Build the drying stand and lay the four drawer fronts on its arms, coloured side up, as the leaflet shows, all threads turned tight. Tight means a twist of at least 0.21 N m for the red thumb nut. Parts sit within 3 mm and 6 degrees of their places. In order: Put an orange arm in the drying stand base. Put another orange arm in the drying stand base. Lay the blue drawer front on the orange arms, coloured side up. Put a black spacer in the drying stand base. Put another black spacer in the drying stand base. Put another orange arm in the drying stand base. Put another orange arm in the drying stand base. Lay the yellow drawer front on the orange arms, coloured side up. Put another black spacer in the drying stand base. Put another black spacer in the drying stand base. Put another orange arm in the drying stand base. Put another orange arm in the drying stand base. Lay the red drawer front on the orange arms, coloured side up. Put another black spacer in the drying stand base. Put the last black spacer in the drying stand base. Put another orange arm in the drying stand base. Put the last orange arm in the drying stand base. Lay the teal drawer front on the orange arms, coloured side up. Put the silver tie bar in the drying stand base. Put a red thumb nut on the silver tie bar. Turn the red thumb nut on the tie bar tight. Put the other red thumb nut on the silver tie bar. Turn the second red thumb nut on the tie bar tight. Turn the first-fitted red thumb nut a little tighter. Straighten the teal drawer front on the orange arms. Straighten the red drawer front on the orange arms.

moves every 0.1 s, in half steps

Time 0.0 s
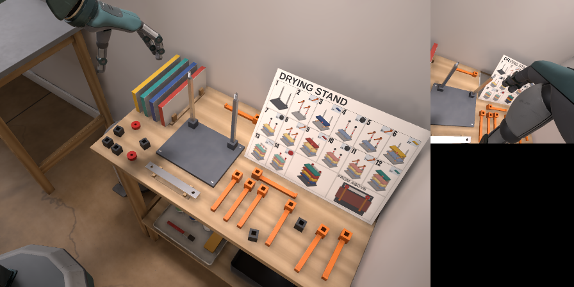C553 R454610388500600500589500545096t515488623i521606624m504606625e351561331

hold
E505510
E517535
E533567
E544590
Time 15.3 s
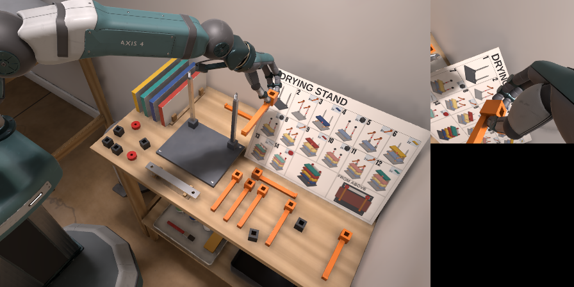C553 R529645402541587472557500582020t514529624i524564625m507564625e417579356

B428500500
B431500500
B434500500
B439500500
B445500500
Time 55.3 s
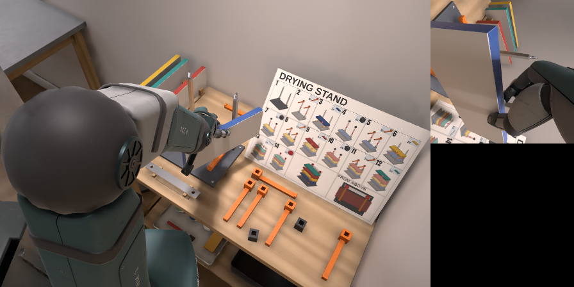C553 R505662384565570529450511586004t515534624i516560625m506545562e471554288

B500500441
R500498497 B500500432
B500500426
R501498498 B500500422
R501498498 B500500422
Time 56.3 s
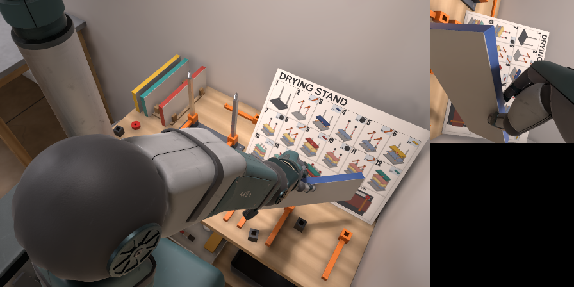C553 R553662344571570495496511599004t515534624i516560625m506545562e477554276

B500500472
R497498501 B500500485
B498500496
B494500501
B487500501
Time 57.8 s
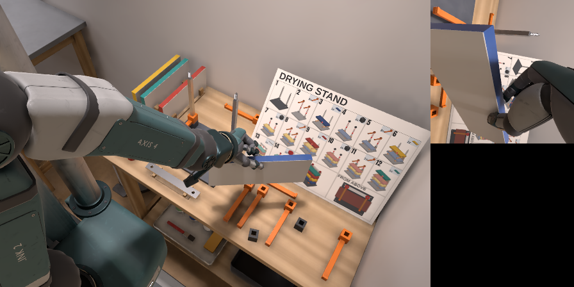C553 R524662361571570491502511599004t515534624i516560625m506545562e442554299

B433500500
B430500500
B427500500
B425500500
B423500500
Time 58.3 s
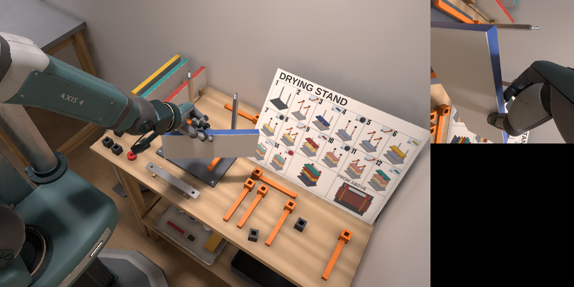C553 R494662381571570491502511599004t516534624i516560625m506545562e412554319

B422500500
B422500500
B422500500
B423500501
B424500501
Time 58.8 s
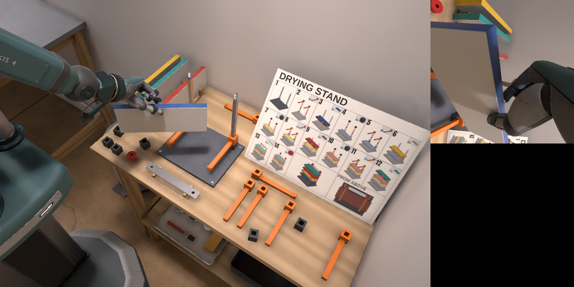C553 R457662406571570491502511599004t516534624i516560625m506545562e378554342

B427500500
B428500500
B431500500
B433500500
B437500500
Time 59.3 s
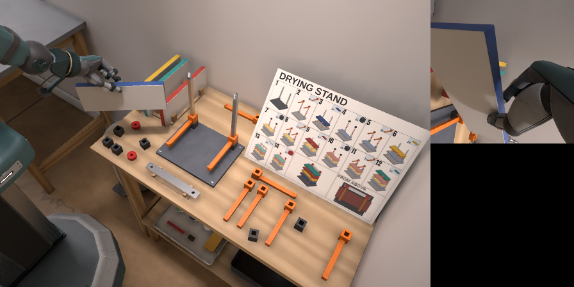C553 R427662427571570491501511599004t516534624i516560625m506545562e348554362

B441500500
B446500500
B449500500
B454500500
B460500500
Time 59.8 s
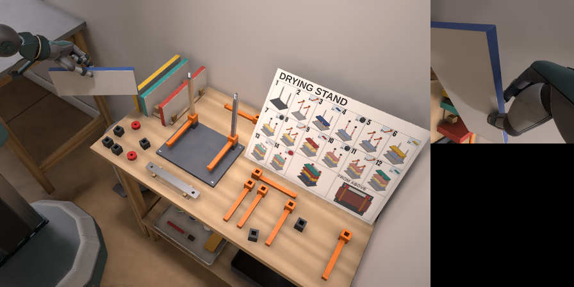C553 R404662442571570491502511599004t516534624i516560625m506545562e325554378

B466500500
B472500500
B477500500
B483500500
B490500500
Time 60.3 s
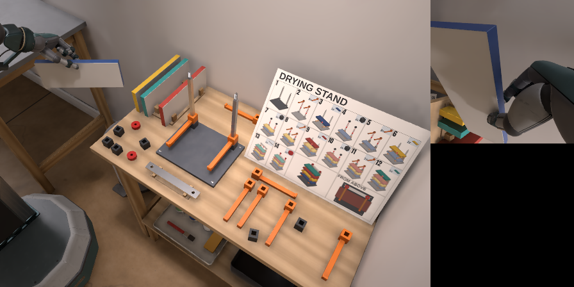C553 R392662450571570491502511599004t516534624i516560625m506545562e313554386

B496500501
B499500507
B500500519
R497498501 B500500534
B500500547
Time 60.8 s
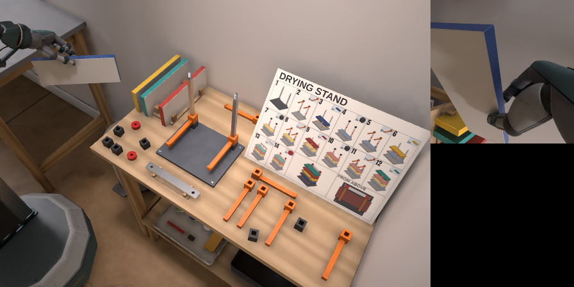C553 R389662454571570494498511599004t516534624i516560625m506545562e312554388

R497498501 B500500559
B500500567
B500500574
R499498502 B500500578
B500500579
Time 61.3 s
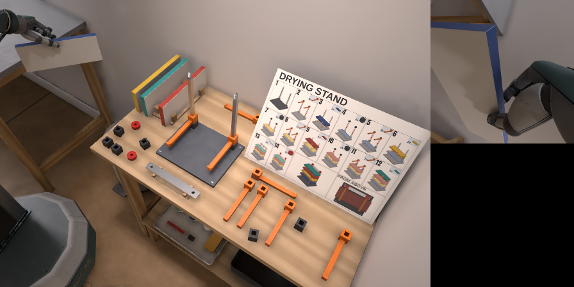C553 R367662479570570512473510596004t516534624i516560625m506545562e310554394

B500500578
R498498499 B500500573
B500500566
B500500557
B500500546
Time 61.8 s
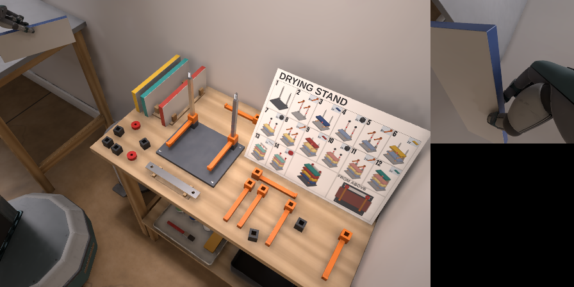C553 R340662496565570530450511586004t516534624i516560625m506545562e306554399

R502498499 B500500533
B500500518
hold
R502498499
hold
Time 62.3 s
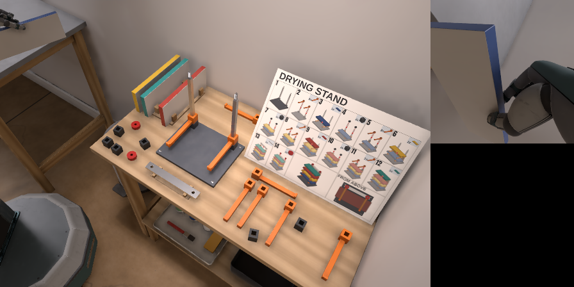C553 R333662499563570534444511582004t516534624i516560625m506545562e305554401

hold
hold
R525498483500508500500
R554498466500514500500
R578498450500522500500
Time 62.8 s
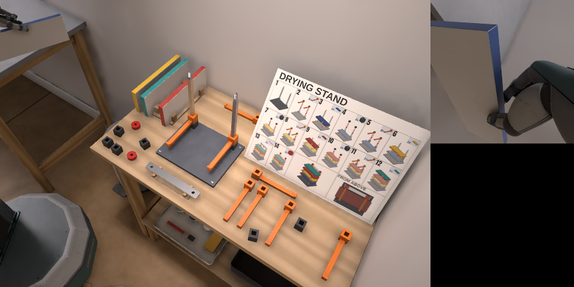C553 R338661496565570530448510585004t516534624i516560625m506545562e306554399

R590498443500526500500
R598498440502528499500
R599498439502528499500
R602498439502528499500
R602498439500530500500
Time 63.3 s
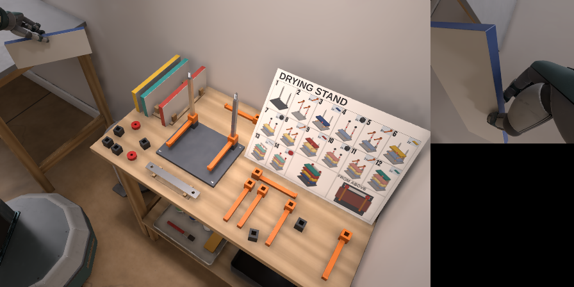C553 R359661482569570517467509594004t516534624i516560625m506545562e308553395

R602500436499530498500
R602498436499528498500
R602498436499528498500
R602498436502528499500
R602502436502528499500
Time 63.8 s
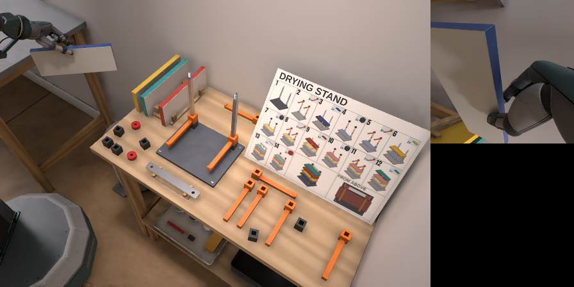C553 R386662465572570498494509599004t516534624i516560625m506545562e313554395

R602502436500528500500
R602504436500526500500
R602504436500526497500
R602506436500524497500
R601508435499524498500
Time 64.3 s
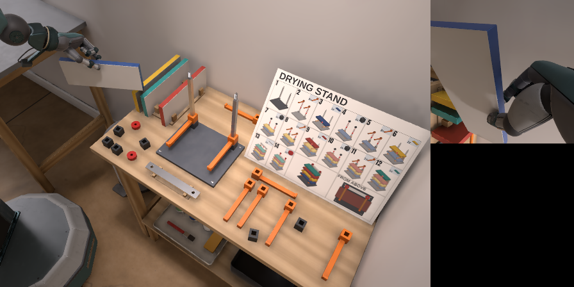C553 R411663450570569482517509598004t516534624i516560625m506545562e323556397

R601510435500524500500
R600512436502522499500
R600514436500520497500
R598514437500520497500
R598514437499518498500
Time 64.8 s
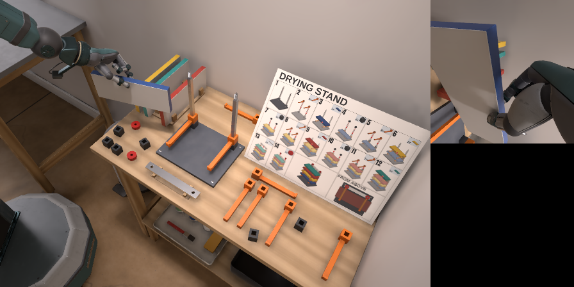C553 R436667434565569469535508593004t516534624i516560625m506545562e338562398

R598516437500518500500
R601516437500518497500
R598514437500516497500
R598514437500516497500
R595514440500514500500
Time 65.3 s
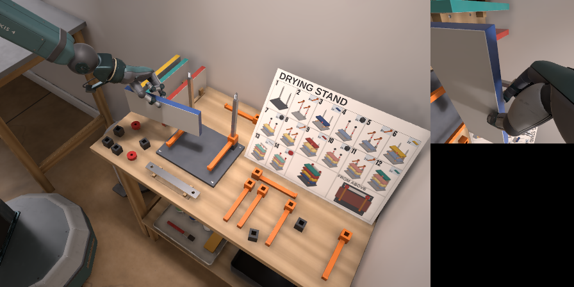C553 R459671419561569461547508588004t516534624i516560625m506545562e354572396

R592516442500512500500
R585518447500512497500
R565526460500508497500
R545534473500506497500
R523538484
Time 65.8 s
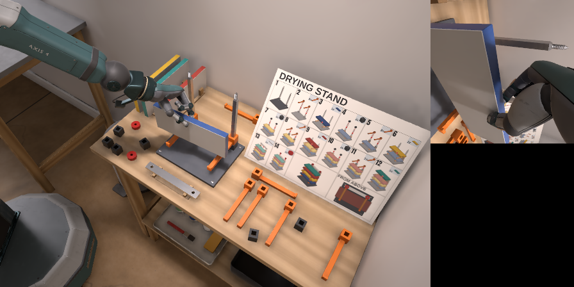C553 R480678406556569455556508582004t516534624i516560625m506545562e366584393

R510534493
R502528499
R500520500
R498516501
R500510500
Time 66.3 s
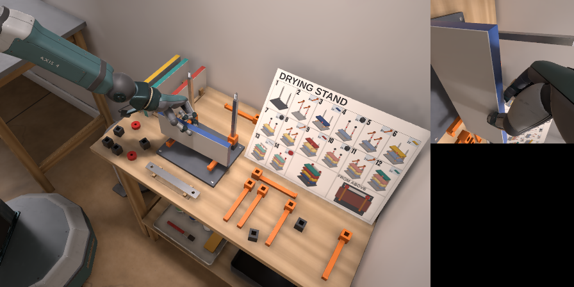C553 R481685405557569454557508582004t516534624i516560625m506545562e370588393

R498506501
Rt502524490i505473487
hold
hold
R499500498t501513496i503486495
Rt500501500i501500500
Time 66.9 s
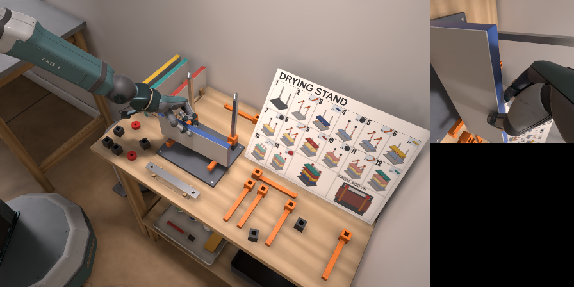C553 R481686405557569454557507582005t516533624i516560625m506545562e370589393

Rt500498500i500502500
R500500500t500496500i499503500
Rt500490500i499508500m500500502
Ri499509500m500497504
Ri500506500m500499506
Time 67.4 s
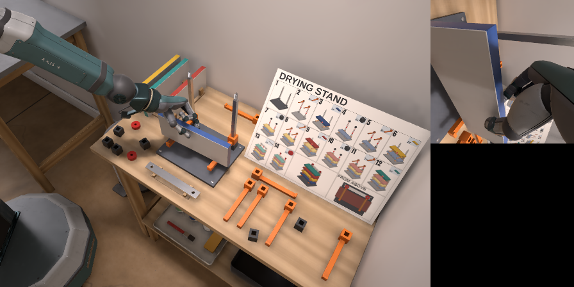C553 R481686405557569454557507582017t516524624i515569626m506544565e370589393

Ri500502500m500500506
Rt499499500m500500506
Rm500500505
R495494504
R489486509500498500500m500500502
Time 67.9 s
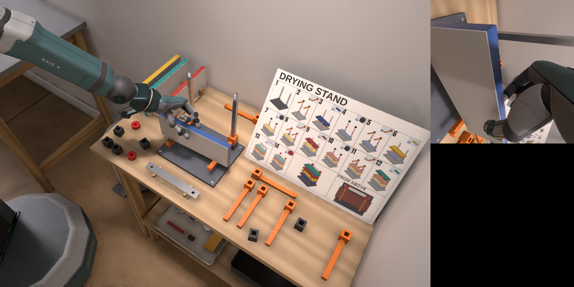C553 R481686405557569454557507582020t515522624i515572626m506543573e370588393

R481476515m500500501
R475470520501498502500
R462468527508500507500
R451466535517508512500
R437468543527518519500
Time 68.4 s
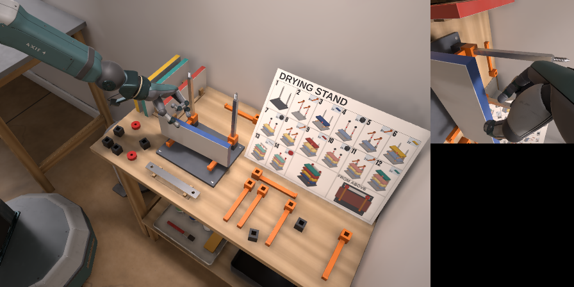C553 R473679411554573458557505582020t515522624i515572626m506543574e363580395

R425472550538526529500
R420476554540534535500
R417478556541538537500
R414482556539540538500
R414486559537542538500
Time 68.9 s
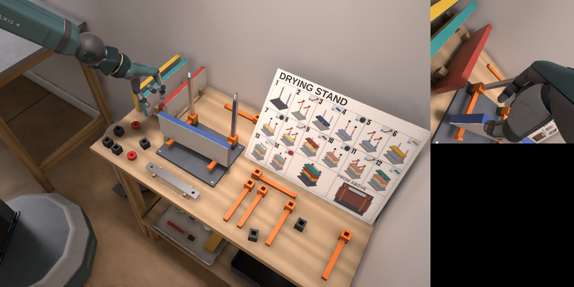C553 R451673426519595476578499562020t515522624i515572626m506543574e352570397

R414492559534544537500
R412498560531546540500
R411504558528548539500
R411510558524548537500
R411518558520548535500
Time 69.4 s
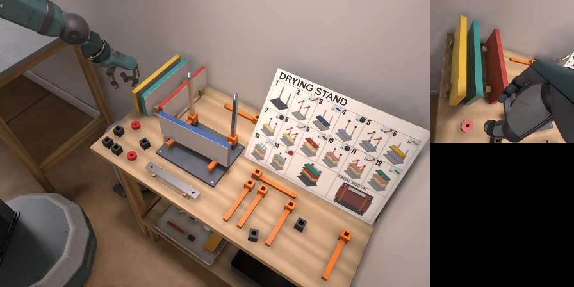C553 R427673441482598502595516527020t515522624i515572626m506543574e344566400

R411522561517548535500
R412524560513546533500
R416524555509544531500
R424522549504538528500
R436518542503532523500
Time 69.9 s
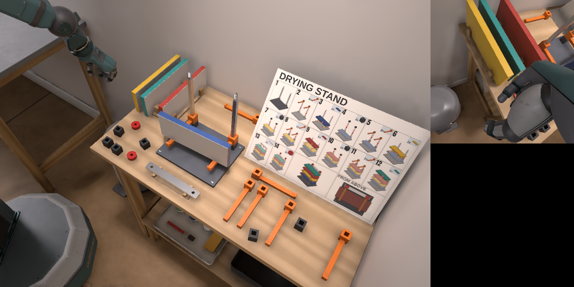C553 R404679456461589524591542493020t515522624i515572626m506543574e340565406

R455512530501522514500
R478506514500512507500
hold
hold
hold
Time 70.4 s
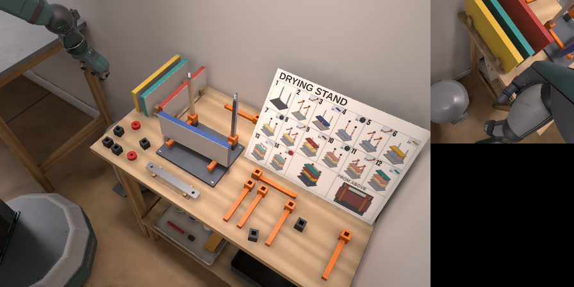C553 R399681460458586528586548483020t515522624i515572626m506543574e339565408

R498500501 B500500493
B500500481
R502500499 B500500466
B500500452
B500500441
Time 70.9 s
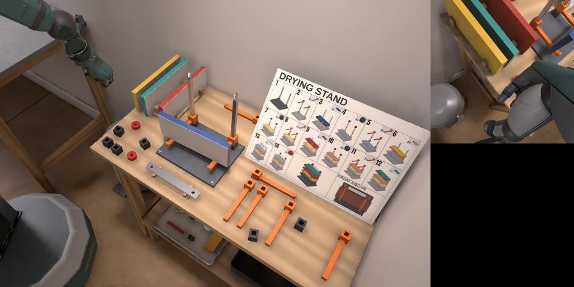C553 R405681450461586532585548476020t515522624i515572626m506543574e341565403

R500500497 B500500432
B500500426
B500500422
B500500421
B500500424
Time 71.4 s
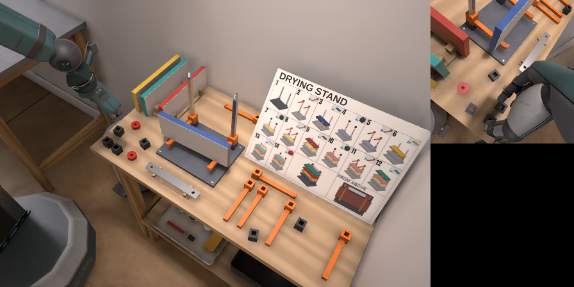C553 R419681416470586541575548455020t515522624i515572626m506543574e344565388

B500500428
B500500437
B500500446
B500500458
B500500471
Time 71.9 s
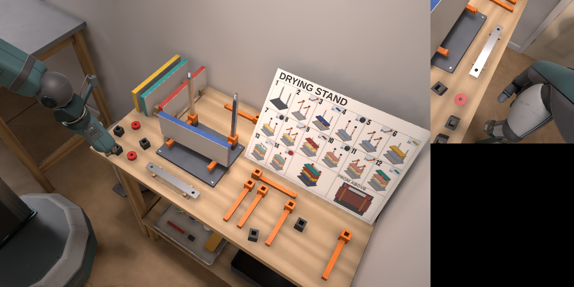C553 R423681387480586546564548440020t515522624i515572626m506543574e344565375

R499500502 B500500485
R501500503 B503500496
B510500501
B520500501
B529500501
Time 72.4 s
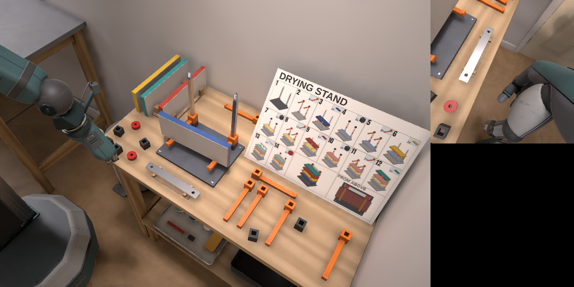C553 R426680381481586547562547438020t515522624i515572626m506543574e348565372

R501500498 B538500500
B546500500
B554500500
R503502499 B560500500
B565500500
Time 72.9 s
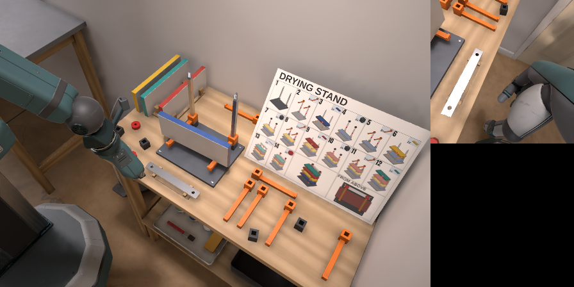C553 R447680368481586547562547438020t515522624i515572626m506543574e368565358

B569500500
B572500500
B574500500
B572500500
B571500500
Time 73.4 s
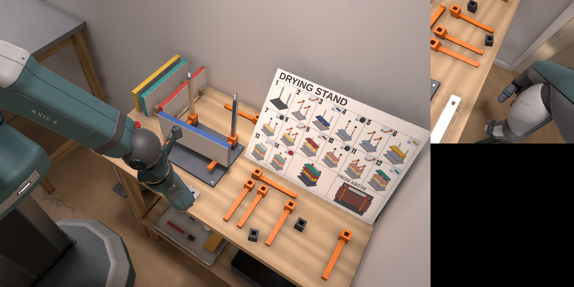C553 R478681347481586547562548438020t515522624i515572626m506543574e399565338

B569500500
B565500500
B560500500
B554500500
B547500501
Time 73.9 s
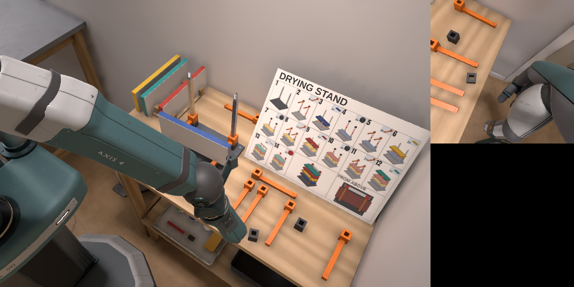C553 R503681331481586547562548438020t515522624i515572626m506543574e426565320

B539500501
B531500500
B522500500
B512500500
hold
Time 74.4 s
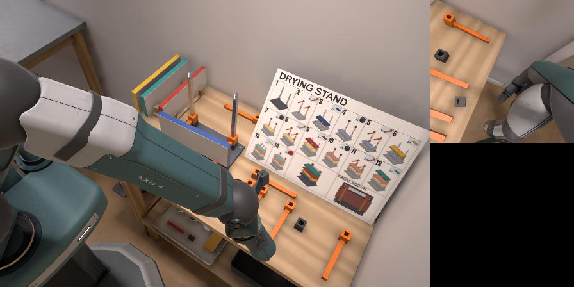C553 R517681322481586547562548438020t515522624i515572626m506543574e439565312

hold
hold
hold
hold
hold
hold
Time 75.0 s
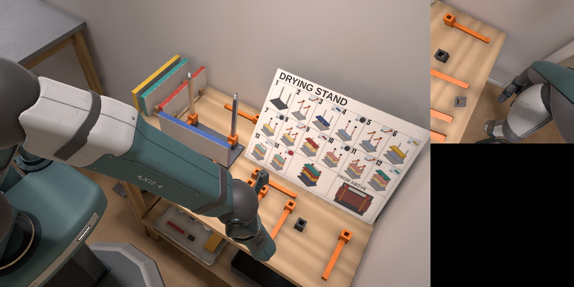C553 R517680322481586547562548438020t515522624i515572626m506543574e439565312

Rt500497501i500505501m500500504
Rt500486502i500516502m499505522
Rt500476501i504523501m498527543
Rt501472499i508526498m498554544
Rt501479497i506518497m501551526
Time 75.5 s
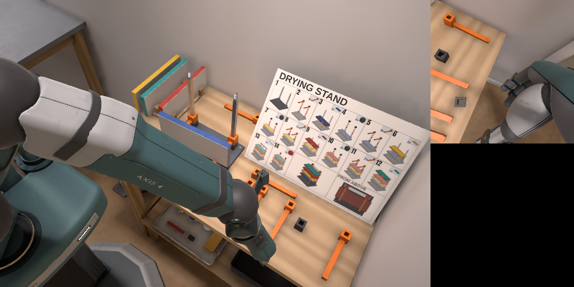C553 R517680322481586547562548438082t515494625i521600626m504581624e439565312

Ri505510497m503535506
Rt500496499i502503499m502516500
hold
R499500504502502501500t500505501i501495500m500493499
R487498527504512508500t500512501i500489500m500489499
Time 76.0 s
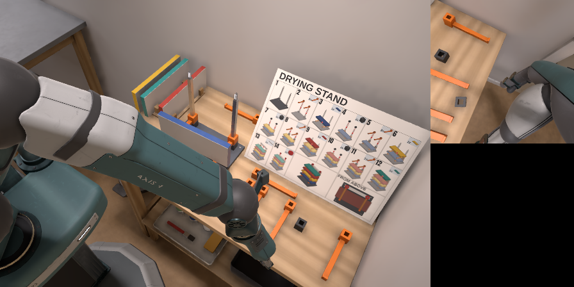C553 R517680322481586547562548438096t515489623i524602626m506603626e439565312

R473496554506526515500t500515501m500489500
R461494580508536520500t500513500i500494498m500487500
R456492593505542523500t499512500i500491499m500488500
R454492601502544526500t499512500i500488500m500488500
R453492602497544527500t500501500i500497500m500500501
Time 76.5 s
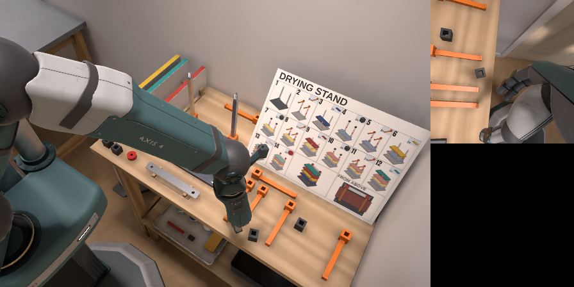C553 R507679345484580558527560424055t515512625i523583625m506582625e436564320

R451492604494542525500t501508499i500497500m500496499
R451490604489542522500t500503500i500495500m500495500
R453488604485540520500t500504500i500495500m500495500
R453490602481538519500t500502500i500499500m500499500
R453490602477538518500t501515498i500494499m500494498
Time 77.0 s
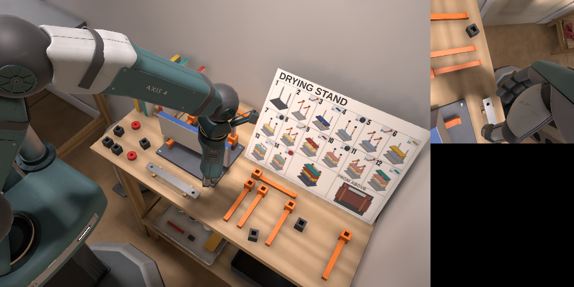C553 R494676372489584552486551415047t515517624i523579625m506578625e435566333

R453490602472538514500t500499500i501500500m500499500
R456490601471536511500t500497500i500499500
R456490599468534506500
R459490592470532503500
R465492579473528499500
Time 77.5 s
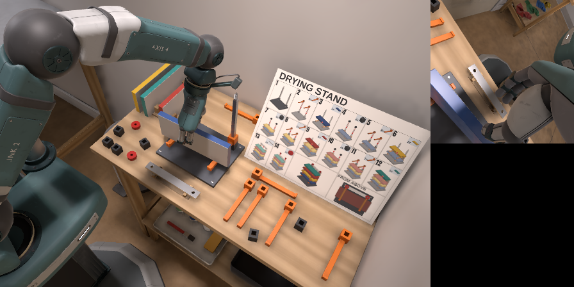C553 R482674397497595530456526414045t515517624i523577625m506577625e435575351

R476494559477522499500
R484496543484516499500
R492498523492508499500
hold
hold
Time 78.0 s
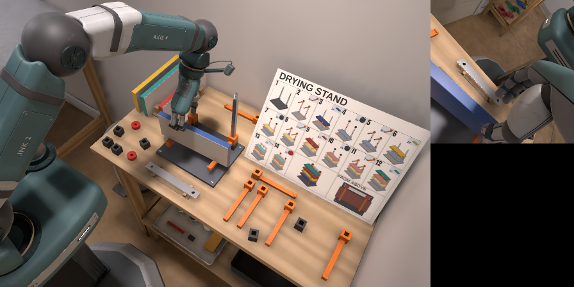C553 R479674405500598520448517416045t515517624i523577625m506577625e436581360

hold
R501500498500500500500
hold
R506512496
R513532492500504500500
R518546491
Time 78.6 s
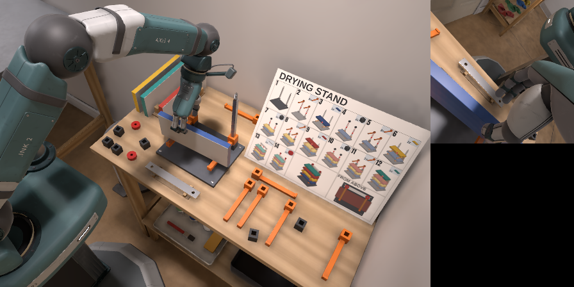C553 R480677404500598520448517417045t515517624i523577625m506577625e437582360

R515548494500504500500
R509542499
R503534503
R501526504500500500500
R499520504
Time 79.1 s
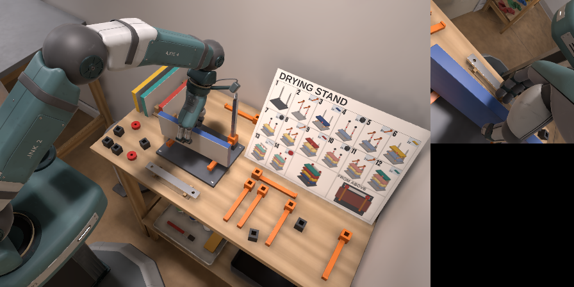C553 R482687404500598520446517417045t515517624i523577625m506577625e440588362

R499512502
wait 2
R500500500
hold
Rt500511500i500489500m500488500
hold
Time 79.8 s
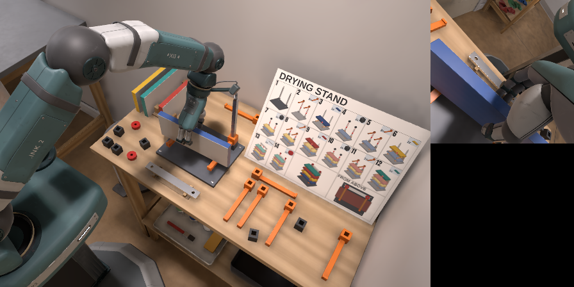C553 R482688404501598520446517417040t515519624i523574625m506574625e441589363

Rt500511500i500489500m500488500
Rt500509500i500489500m500489500
Rt500509500i500495500m500495500
Rt500502500i500495500m500500499
Rt500504498i500497499m500496498
